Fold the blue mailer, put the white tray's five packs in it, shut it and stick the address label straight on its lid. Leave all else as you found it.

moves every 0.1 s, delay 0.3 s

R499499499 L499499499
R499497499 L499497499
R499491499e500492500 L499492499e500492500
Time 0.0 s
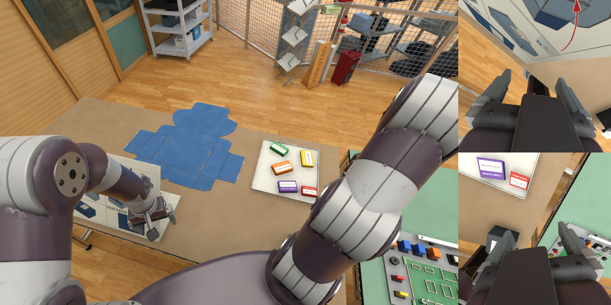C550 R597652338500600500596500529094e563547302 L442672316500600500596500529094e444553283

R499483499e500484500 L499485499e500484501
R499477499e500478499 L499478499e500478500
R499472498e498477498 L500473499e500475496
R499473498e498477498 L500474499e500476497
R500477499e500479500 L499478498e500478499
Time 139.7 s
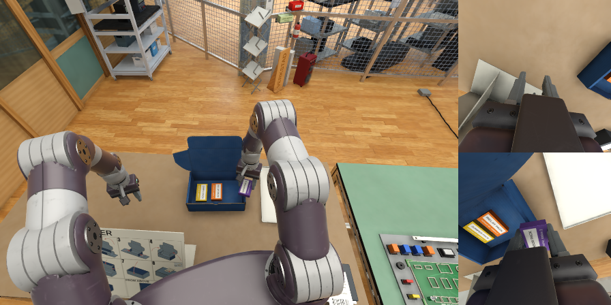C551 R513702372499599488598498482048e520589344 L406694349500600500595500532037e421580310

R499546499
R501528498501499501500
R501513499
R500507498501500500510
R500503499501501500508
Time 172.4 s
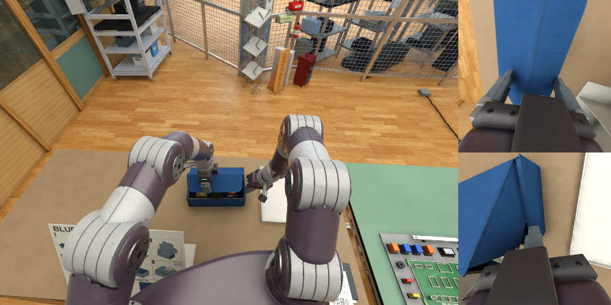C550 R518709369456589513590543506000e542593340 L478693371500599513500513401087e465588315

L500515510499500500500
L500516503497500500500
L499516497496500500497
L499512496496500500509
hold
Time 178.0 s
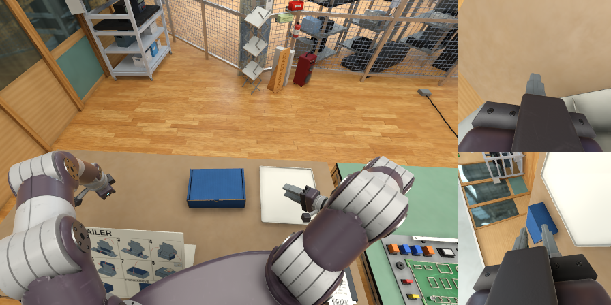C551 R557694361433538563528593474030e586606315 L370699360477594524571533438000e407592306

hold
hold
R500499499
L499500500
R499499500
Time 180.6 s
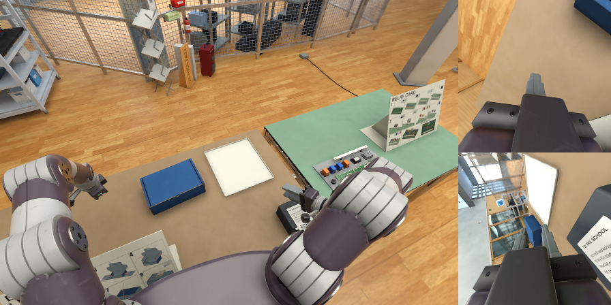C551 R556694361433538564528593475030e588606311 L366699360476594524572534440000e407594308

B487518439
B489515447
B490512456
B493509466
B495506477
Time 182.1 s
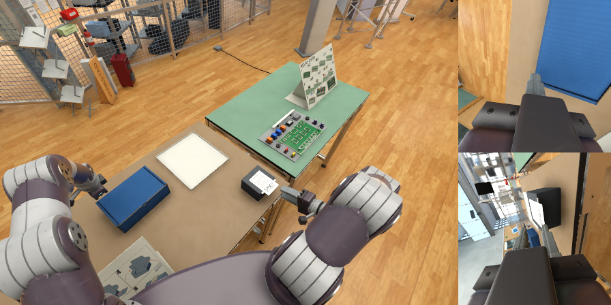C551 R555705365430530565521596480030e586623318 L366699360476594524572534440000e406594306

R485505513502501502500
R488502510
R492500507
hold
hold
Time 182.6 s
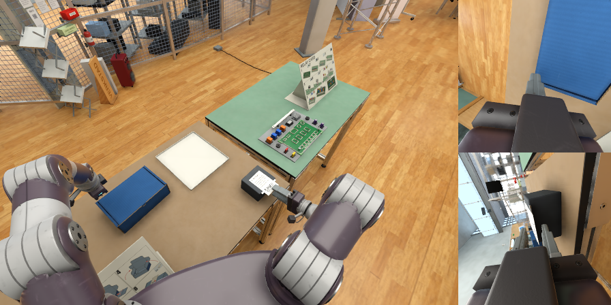C551 R548711372429521567515598486030e581633322 L366699360476594524572534440000e406594306

hold
R499499499500500500495
hold
R499499499500500500495
R500499499
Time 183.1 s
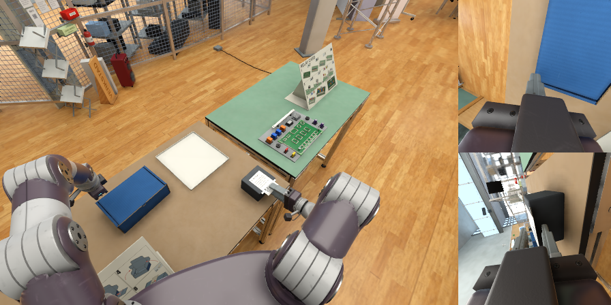C551 R546711373429521567515598486030e579633323 L366699360476594524572534440000e406593306

R500499499500500500495
hold
R500499499500500500495
hold
R500499499500500500497
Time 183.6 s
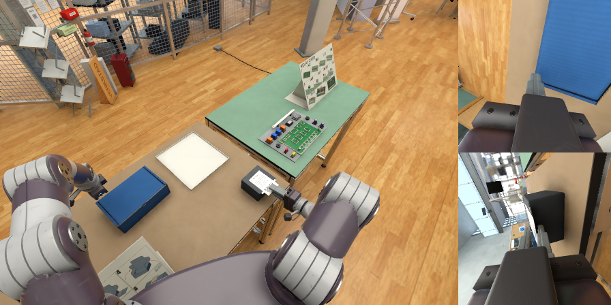C551 R546711373429521567515598486015e579633323 L366699360476594524572534440000e406593306

hold
R500499499500500500497
hold
hold
hold
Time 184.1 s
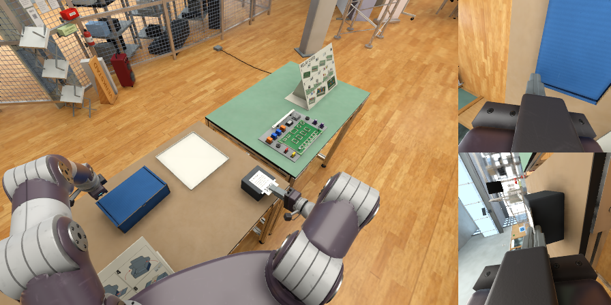C551 R546710374429520567514598486000e580632324 L366699360476594524572534440000e406594306

hold
hold
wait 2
R503491496497500497500
R505479493496500496500
R500469490496500495500
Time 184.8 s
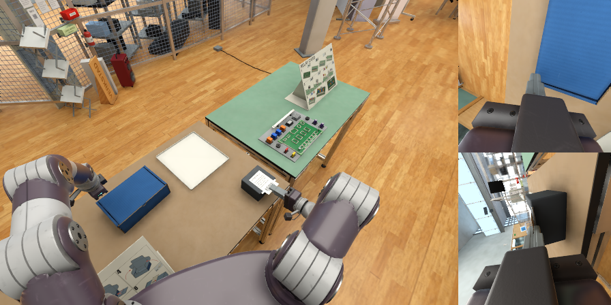C550 R546710374429519567514598487000e580633324 L366699360476594524572534440000e406594306

R488468491496499496500
R470474494497499497500
R455481497498499497500
R447485499498499498500
R446486499498498498500
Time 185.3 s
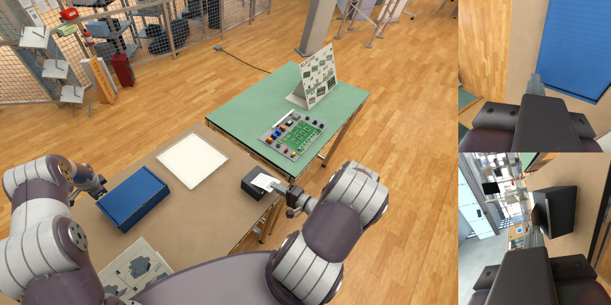C551 R543699371430528566520596481000e577614325 L366699360476594524572534440000e406593306

R447486498
R448487497499499499500
R448489497499499498500
R446491497499499498500
R445493498499499498500e444490498
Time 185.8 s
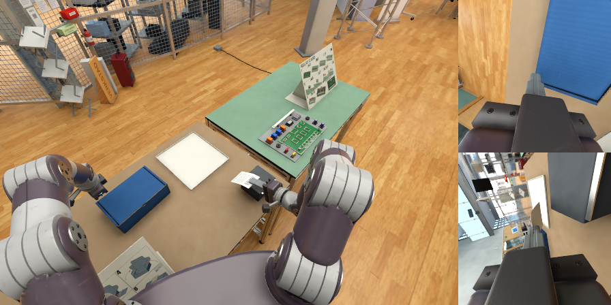C551 R517692370430533564524595478000e556604332 L367699360476594524572534440000e406593306

R446496498499499499500e445493495 Le500503500
R446497498499499499500
R446499498498499498500
R446500498498499498500
R446500498498499498500
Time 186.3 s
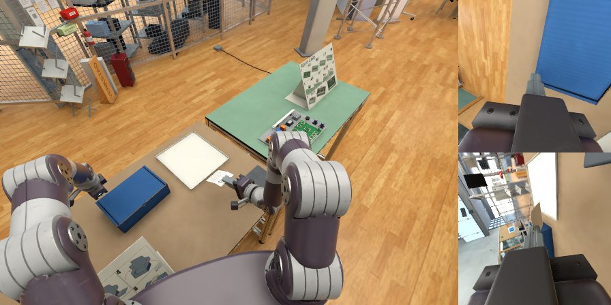C551 R486688370431537562528593476000e528599332 L367699360476594524572534440000e407593306

R446499499499499498500
R446499498499499498500
R446500498498499498500
R446500498
R446499499498499499500
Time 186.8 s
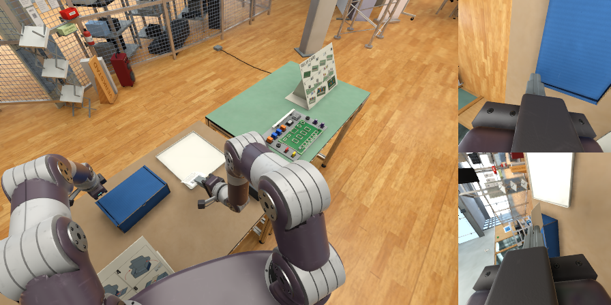C551 R460688369431541560531591474000e504597325 L367699360476594524572534440000e407593306

R447499499498499498500
R447499499498499498500
R447499498498499498500
R447500498499499498500
R446499498499499498500
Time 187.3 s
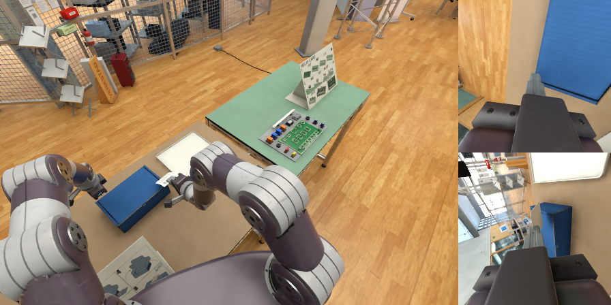C551 R429689369432546557535589471000e488599318 L367699360476594524572534440000e407593306

R447499498498499498500
R451499498498499499500
R469499498499499499500
R489498498
hold
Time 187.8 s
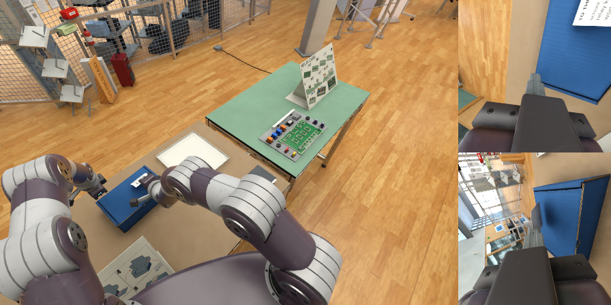C551 R404689368433549555538587469000e477607313 L367699360476594524572534440000e407593306

hold
hold
hold
R502499501
R503498501
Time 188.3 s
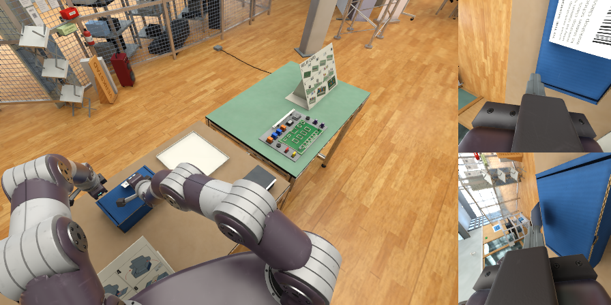C551 R398689368433550555539587469000e475608312 L367698360476594524572534440000e407593306

R503498501
hold
hold
hold
R501501495500499500500
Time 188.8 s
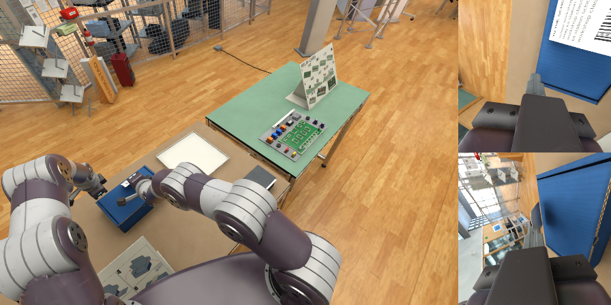C551 R399689368433550555539587469000e476608313 L367699360476594524572534440000e407593306

R502503492500498500500
R504507492
R506511493
R509515493
R511515492
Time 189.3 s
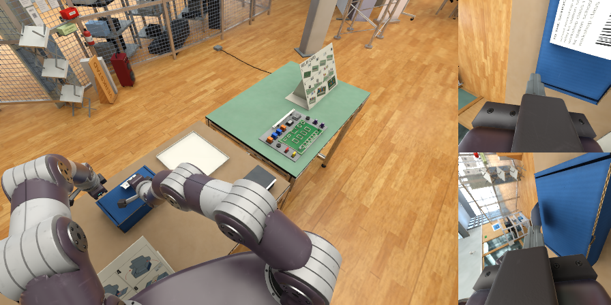C551 R399691366432550553540587469000e476608312 L367699360476594524572534440000e407593306

R511517492
R509519492
R507520494
R506519496
R504511497
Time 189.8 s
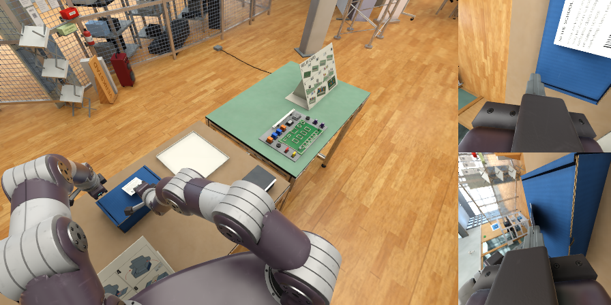C551 R403700363432550553540586469000e476614312 L367699360476594524572534440000e407593306

hold
R502499499
hold
hold
hold
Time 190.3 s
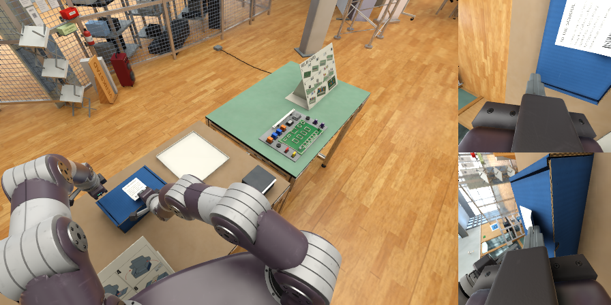C551 R404705362432550553540587469000e476619311 L367699360476594524572534440000e407593306

hold
R502499498
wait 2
R501498499
hold
L509500506
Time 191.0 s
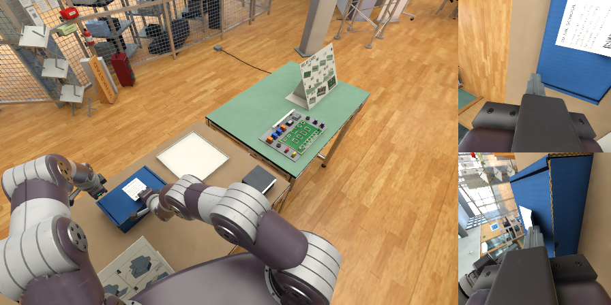C551 R405705362432550553540587469000e476619311 L367699360476594524572534440000e407593306

L522503517
L532505526
L535505529500499500500
L535505530
L535506529
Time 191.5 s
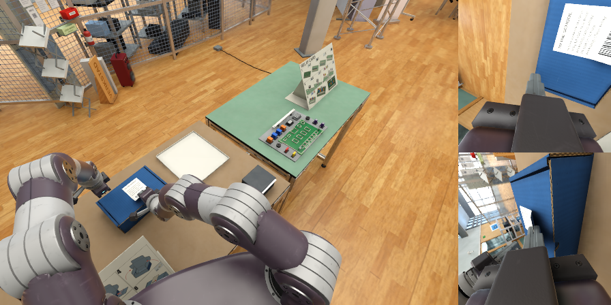C551 R405705362432550554540586469000e476618311 L373700365476594524573534440000e412595310

R502499499500500501509 L530510522
R502498498 L521516513
R502498498500500500507 L513518505
R502497498 L506516501
R508494496 L502510499
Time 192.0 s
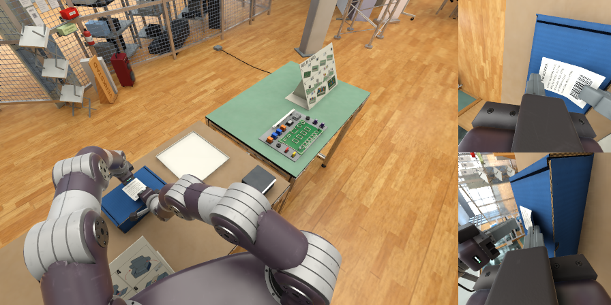C551 R405705361432550553539587469009e476618311 L389705379476594524573534441000e421604316

R517488492
R527486502500500500512
R533487523
R537490539500500500510 L503502498
R538491545 L504494496
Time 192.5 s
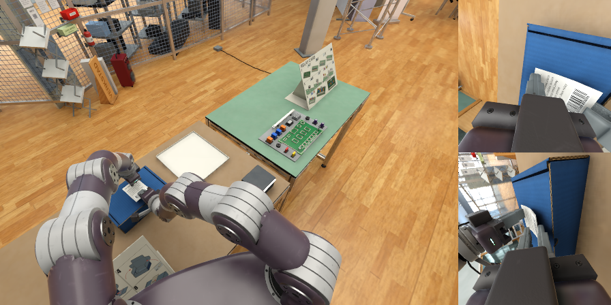C550 R409702360432550553540587470028e477612313 L390709380475594525573535441000e421608318

R538490545500500500511 L512492490
R539489544 L523495481
R539489543500501501511 L524502479
R539489543 L514508487
R530492535500500500500 L505510495
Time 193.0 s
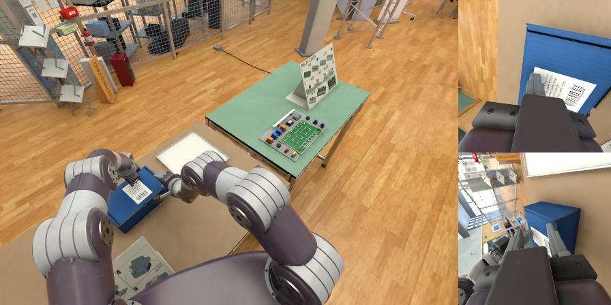C551 R428697379432550553540586470049e492607326 L394707377476594524573534441000e424602315

R515496519
L501501498
L503494496
L510491490
L521495482
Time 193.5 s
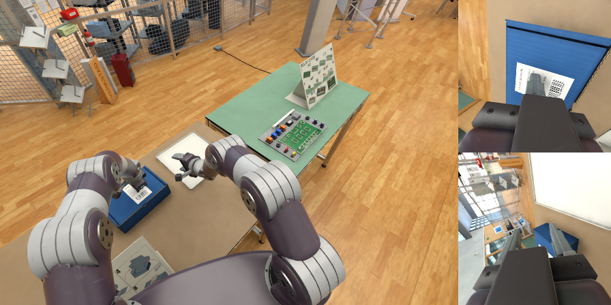C551 R441694397432550553539587469060e500607335 L398709374475594524573535441000e425603315

L523503481
L514509489
L504509496
L500506499
hold
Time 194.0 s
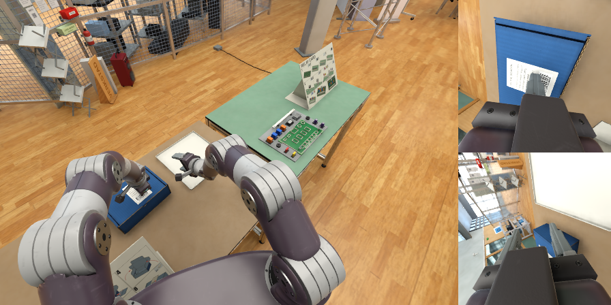C551 R441694396432550553539587469060e500607334 L405709367476594524573534441000e429599312

hold
hold
hold
hold
R498500500
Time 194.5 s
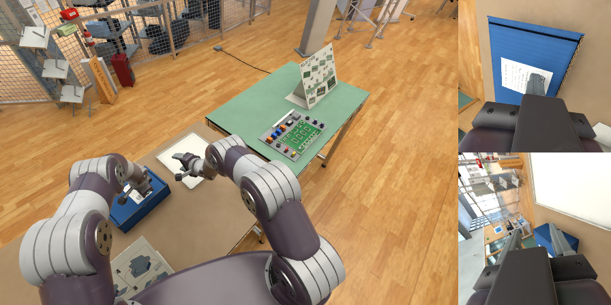C550 R441694397432550553539587469060e500607335 L405710368475594524573534441000e429600313

hold
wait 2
L499491498
L497477495500500500519
L489468487
L482469474500500500539
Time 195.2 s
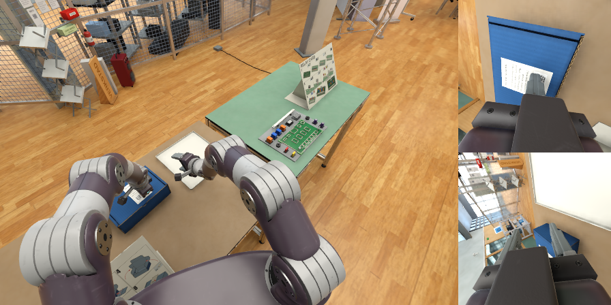C550 R440694397432550553539587469060e499607335 L405709368476594524573534441000e429599313

L476472466
L473475464500500500521
L471477464
L473479466
L483486478
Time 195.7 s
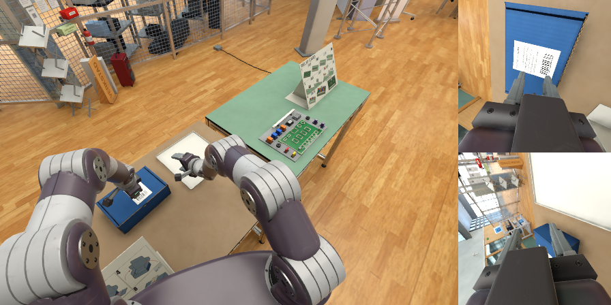C551 R441694396432550553539587469060e500607334 L397695357476594525573534441054e424583303

L494494490
hold
hold
hold
hold
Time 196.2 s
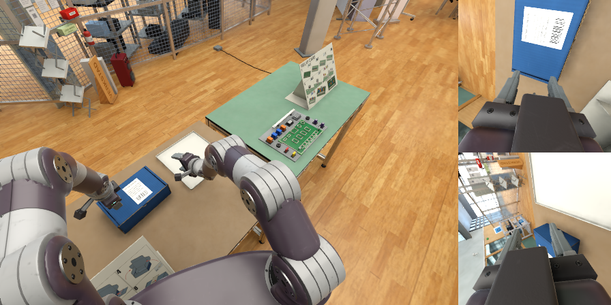C551 R441694397432550553539587469060e500607334 L388689346476594525573534441060e420576297

L501498499
L502498499
hold
hold
hold
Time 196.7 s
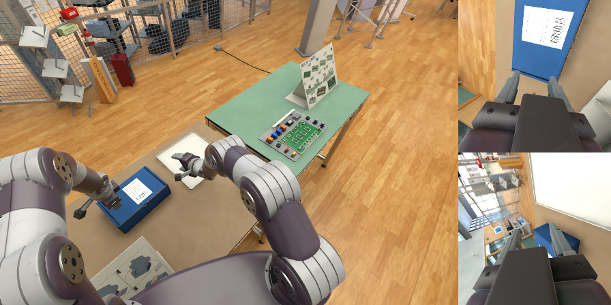C551 R441694396432550553540587469060e500607334 L388688346476594524573534441060e420576297

hold
hold
hold
hold
hold
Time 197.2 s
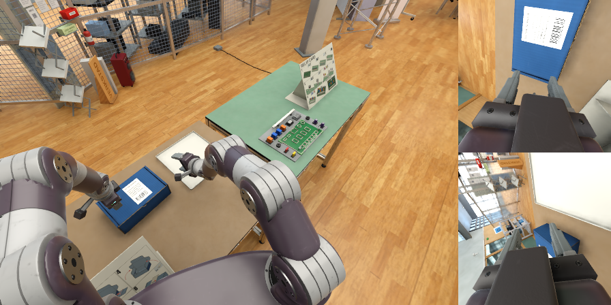C551 R441694396432550553539587469060e500607334 L388688346476594524573534441060e420576297

hold
hold
hold
hold
hold
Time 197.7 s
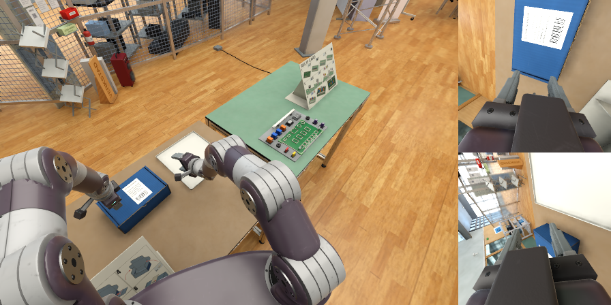C551 R441694396432550553539587469060e500607334 L388688346476594524573534441060e420576297

done
